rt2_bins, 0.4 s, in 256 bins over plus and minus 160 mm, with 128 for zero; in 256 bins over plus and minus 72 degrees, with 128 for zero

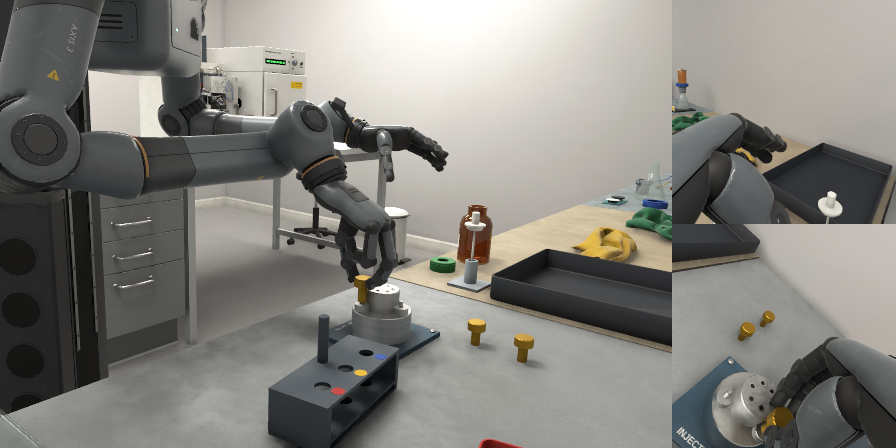R 415 -201 98, 0 0 -100, 83 -56 0, 17, tips 18 31 123, 25 63 124, 6 65 124, -13 40 66. L 541 153 216, 43 -64 -64, -90 -29 -32, 96, tips 17 13 122, 29 -106 123, 6 -107 125, -18 -107 121. Base. Camera 341 -972 337, 4 98 -21, 100 -3 4

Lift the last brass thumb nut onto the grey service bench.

0 127 128 128 128 128 211 255 131 156 116 127 115 123 128 114 122 128 128 124 128 128 128 128 128 128 0 128 128 128 128 128 128 128 128 128 128 128 128 128 128 128
